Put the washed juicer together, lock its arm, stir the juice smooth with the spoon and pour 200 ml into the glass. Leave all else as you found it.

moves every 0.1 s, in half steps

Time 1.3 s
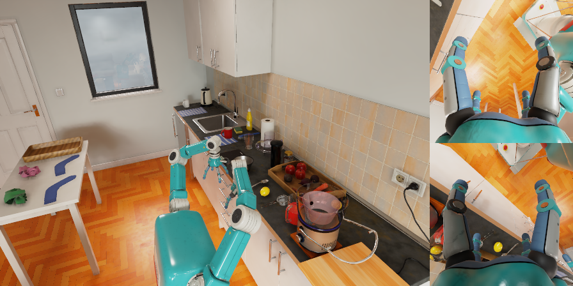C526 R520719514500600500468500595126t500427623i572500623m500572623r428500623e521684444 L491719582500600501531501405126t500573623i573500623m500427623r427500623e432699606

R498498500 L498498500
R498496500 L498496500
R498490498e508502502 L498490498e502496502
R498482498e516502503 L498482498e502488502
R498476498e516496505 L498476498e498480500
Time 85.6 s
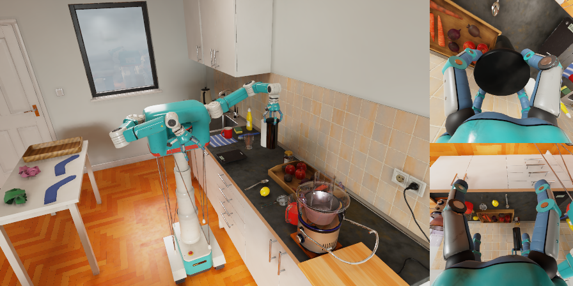C526 R462667571541590515535469588126t500427623i572500623m500572623r428500623e370639561 L587662654500600500400500494083t500550623i548500623m500453623r451500623e559624720

L467412448500512500500
L467410448500510500500
L469414448500510500500
L478436459500508500500e507480449
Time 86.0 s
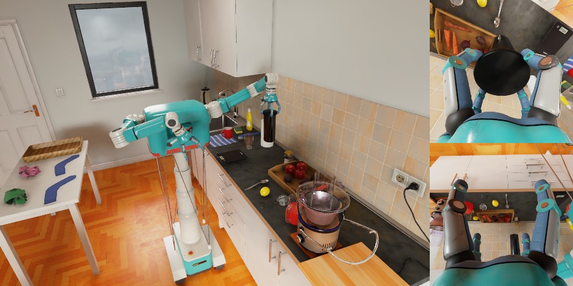C526 R462667571541590515535469588126t500427623i572500623m500572623r428500623e370639561 L581644643500600500400500502083t500550623i548500623m500453623r451500623e564623706

L484456473500506500500e498472468
L487458481e491464479
L487462483498504500500e491468481
L489462483e491472481
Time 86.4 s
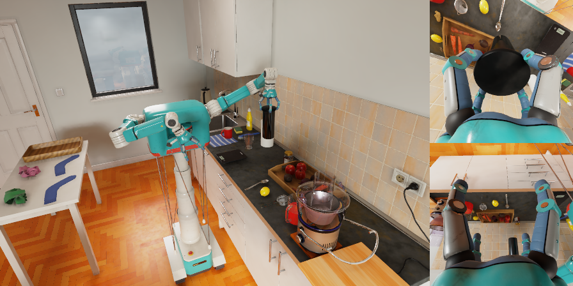C526 R461667571541590515535469588126t500427623i572500623m500572623r428500623e370639561 L578637638500600500400500505083t500550623i548500623m500453623r451500623e563616700

L486452473500506500500e486460471
L477430455500508498500e473436454
L469414446500510498500e460422440
L466408442498510498500e448420435
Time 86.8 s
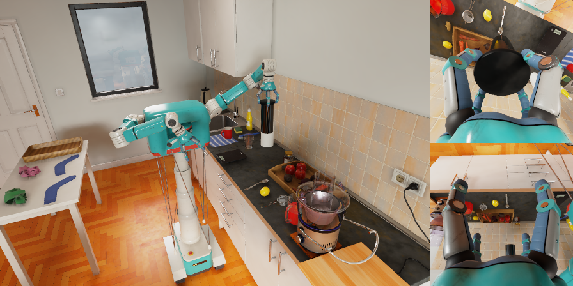C526 R462667571541590515535469588126t500427623i572500623m500572623r428500623e370639561 L573622628500600500401500511083t500550623i548500623m500453623r451500623e558604690

L468410442498510500500e438420430
L469412444500512500500e423422422
L471422450500510500500e417434423
L476438461498508498500e424452432
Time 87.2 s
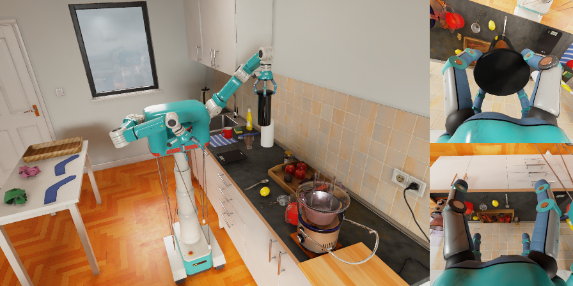C526 R462667571541590515535469588126t500427623i572500623m500572623r428500623e370639561 L568604616499600501402499518083t500550623i548500623m500453623r451500623e542587673

L487460477e447474455
L496482494498502498500e477490481
Le494498498
L502498504
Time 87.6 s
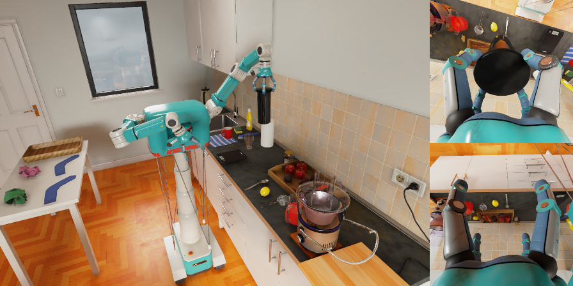C526 R462667571541590515535469588126t500427623i572500623m500572623r428500623e370639561 L567601614500600500402500520083t500550623i548500623m500453623r451500623e535584668

hold
hold
B502500500
B507500500
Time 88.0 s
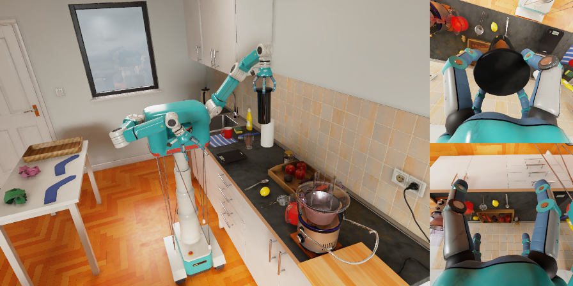C526 R462667571541590515535469588126t500427623i572500623m500572623r428500623e370639560 L567601613500600500402500520083t500550623i548500623m500453623r451500623e535584667

B515500500
L500498496 B523500500
B530500500
B537500500
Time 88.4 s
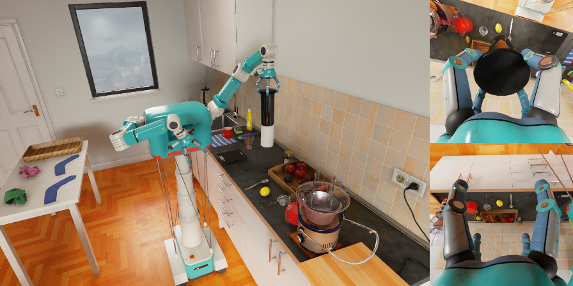C526 R466667560541590515535469588126t500427623i572500623m500572623r428500623e373639551 L571601602500600500402500520083t500550623i548500623m500453623r451500623e538584658

B544500499
B551500499
B556500499
B560500499
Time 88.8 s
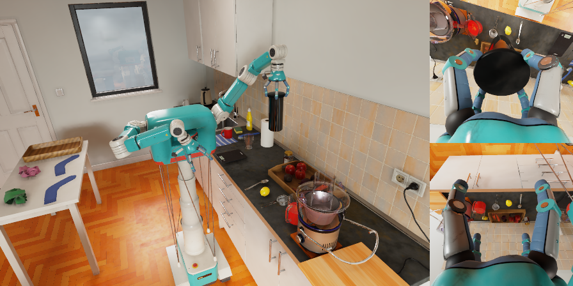C526 R474667538541590515535469588126t500427623i572500623m500572623r428500623e381639531 L579601581500600500402500520083t500550623i548500623m500453623r451500623e546584638

B565500499
B567500499
B569500498
B570500498
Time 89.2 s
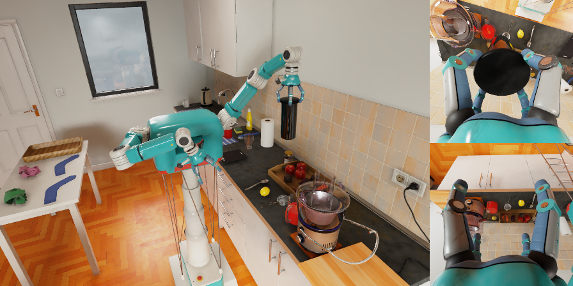C526 R484667510541590515535469588126t500427623i572500623m500572623r428500623e391639504 L590601553500600500402500520083t500550623i548500623m500453623r451500623e556584610

B570500499
B569499499
B567499499
B564499501
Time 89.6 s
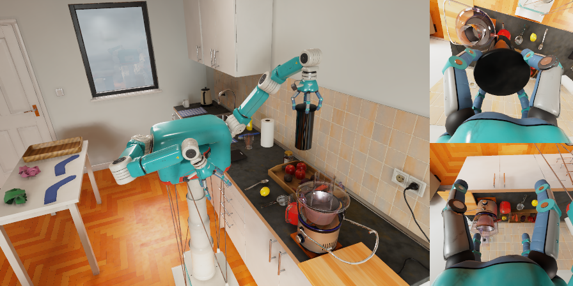C526 R494667482541590515536469588126t500427623i572500623m500572623r428500623e401639476 L600601523500600500402500520083t500550623i548500623m500453623r451500623e567584581

B560500503
B556500503
B550500502
B544500502
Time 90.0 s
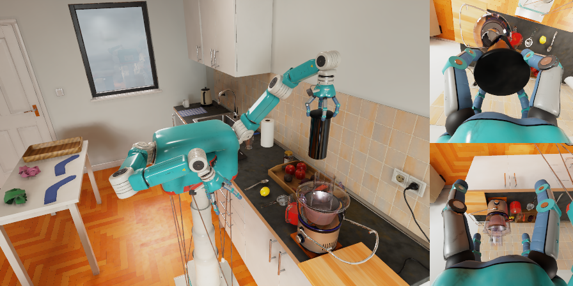C526 R502668459541590515536469588126t500427623i572500623m500572623r428500623e410639452 L608601501500600500402500520083t500550623i548500623m500453623r451500623e575584558

B538500502
B530500502
B523500501
B515500501
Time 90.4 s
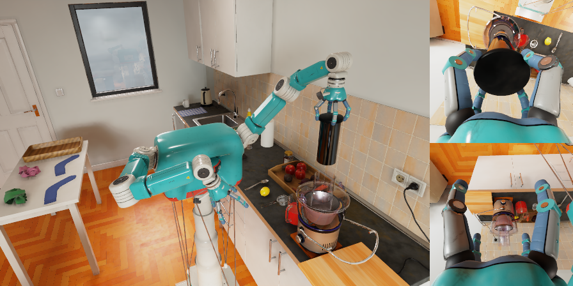C526 R507668448541590515536469588126t500427623i572500623m500572623r428500623e415639439 L612601489500600500402500520083t500550623i548500623m500453623r451500623e580584545

B507500500
hold
hold
hold
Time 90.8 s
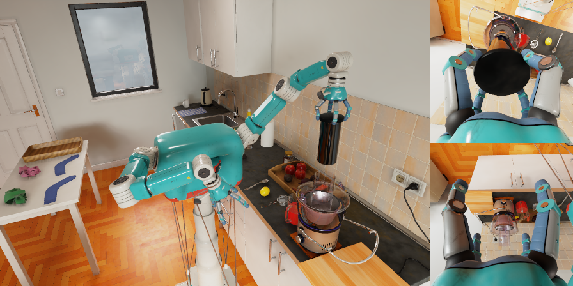C526 R507667448541590515536469588126t500427623i572500623m500572623r428500623e415639437 L612601490500600500402500520083t500550623i548500623m500453623r451500623e580584543

hold
hold
hold
hold
